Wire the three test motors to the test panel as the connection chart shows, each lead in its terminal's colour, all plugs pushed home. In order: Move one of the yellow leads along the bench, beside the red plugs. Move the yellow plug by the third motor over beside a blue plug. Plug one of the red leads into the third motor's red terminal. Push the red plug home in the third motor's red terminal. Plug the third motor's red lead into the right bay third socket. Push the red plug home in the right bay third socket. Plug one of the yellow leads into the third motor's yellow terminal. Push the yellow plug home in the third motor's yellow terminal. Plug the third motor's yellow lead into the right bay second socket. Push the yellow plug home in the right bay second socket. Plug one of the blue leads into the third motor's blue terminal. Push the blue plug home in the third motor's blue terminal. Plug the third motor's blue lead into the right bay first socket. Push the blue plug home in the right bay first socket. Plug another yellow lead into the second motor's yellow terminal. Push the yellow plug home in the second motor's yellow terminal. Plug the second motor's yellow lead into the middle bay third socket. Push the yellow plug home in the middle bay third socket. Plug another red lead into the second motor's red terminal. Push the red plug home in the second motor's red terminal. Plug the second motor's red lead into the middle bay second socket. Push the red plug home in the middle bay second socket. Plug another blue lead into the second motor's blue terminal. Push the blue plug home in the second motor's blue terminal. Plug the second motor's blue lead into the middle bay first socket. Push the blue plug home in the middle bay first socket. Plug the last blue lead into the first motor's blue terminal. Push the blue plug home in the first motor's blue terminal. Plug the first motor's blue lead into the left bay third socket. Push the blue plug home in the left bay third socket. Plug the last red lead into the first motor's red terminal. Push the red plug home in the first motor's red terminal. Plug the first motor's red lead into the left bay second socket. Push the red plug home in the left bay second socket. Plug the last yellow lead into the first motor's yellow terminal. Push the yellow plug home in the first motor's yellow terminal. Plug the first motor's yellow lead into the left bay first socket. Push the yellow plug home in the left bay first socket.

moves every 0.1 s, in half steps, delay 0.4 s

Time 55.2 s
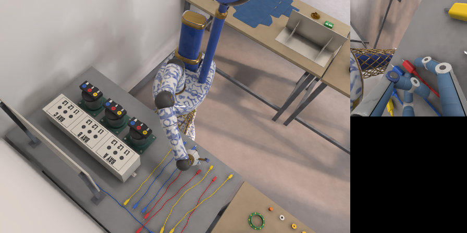C561 R568865390539577551454564439033t500528603i520510647m480511646e515771419

Ri494497497m506497497
Ri495499498
Rm505500498
hold
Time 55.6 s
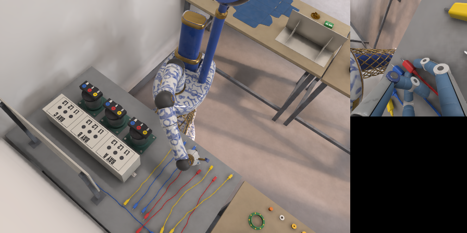C561 R568865390539577551454564439025t500528603i514509647m485509647e515771419

hold
hold
hold
Ri485492491m515493491
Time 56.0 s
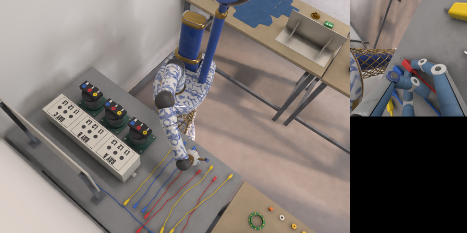C561 R568865390539577551454564439022t500528603i512506646m486507646e515771419

hold
Ri486494492
Rt500500499i487499493m514497493
Ri487500494m514499494
hold
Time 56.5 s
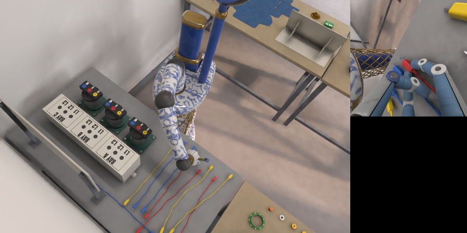C561 R568865390539577551454564439020t500528603i512504645m487505645e515771419

hold
hold
hold
R498472509498496500500
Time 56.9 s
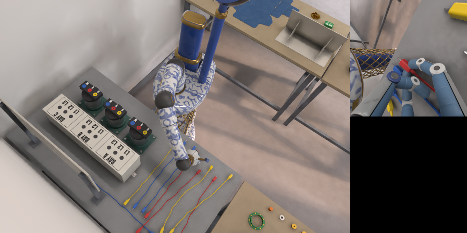C561 R568865390539577551454564439019t500528602i511502644m487503644e515771419

R498444517498490500500
R498416527498486502500
R497402531498484502500
R496394538498480500500
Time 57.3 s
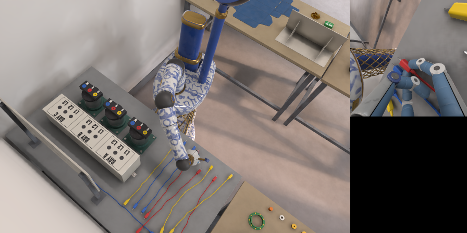C561 R568865391539577551454564439019t500528602i511502644m487503645e515771419

R495394542500478500500
R494398548502476502500
R494400555502474500500e502444547
R485406561504472499500e497448550
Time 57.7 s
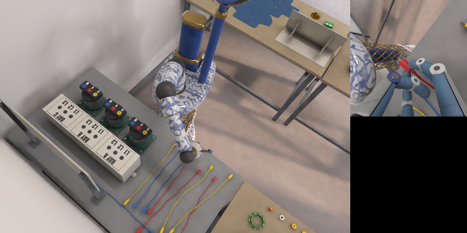C561 R567844397532579553461562432019t500528602i511502644m487503645e516755428

R474412565504470499500
R462422568506470501500
R450430571506472501500
R436442572508472500500
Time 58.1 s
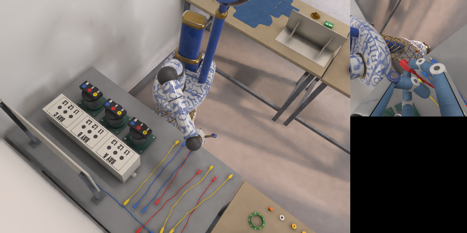C561 R565825407523579557472561426019t500528602i511502644m487503645e516745436

R426454572508474500500
R417470568508476500500
R410480563508478500500
R405488562508478500500
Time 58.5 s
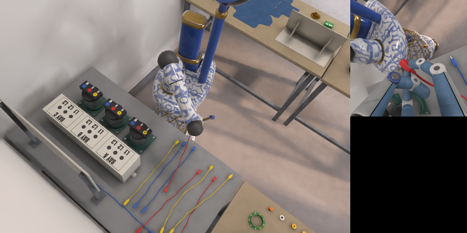C561 R554808424509577563489563423019t500528602i511502644m487503645e516731453

R405492560508480500500
R405494560509480502500
R403494561507482503500
R405494562502482502500
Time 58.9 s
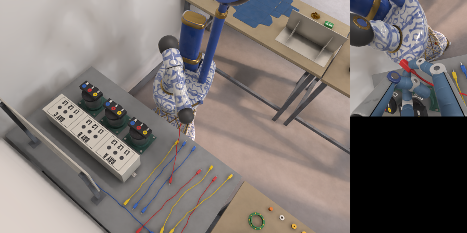C561 R536804437499575566502566425019t500528602i511502644m487503645e517724468

R405494562500482500500
R406494564496484501500
R406496566492486500500
R407494568487486499500
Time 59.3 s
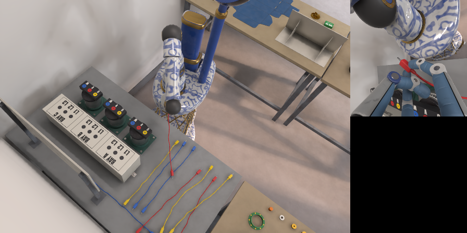C561 R515803450491573568511569428019t500528602i511502644m487503645e521720480

R409494570485488497500e568502548
R409494572481490496500e566506540
R410494573476490495500e555506533
R410492575472492494500e538504524
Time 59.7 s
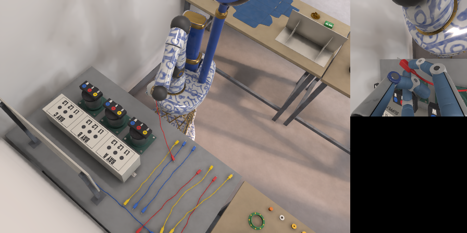C561 R498802462486576564518565426019t500528602i511502644m487503645e529718489

R410494575472492494500
R412494575470494492500
R418494572470494492500
R432494560476496495500
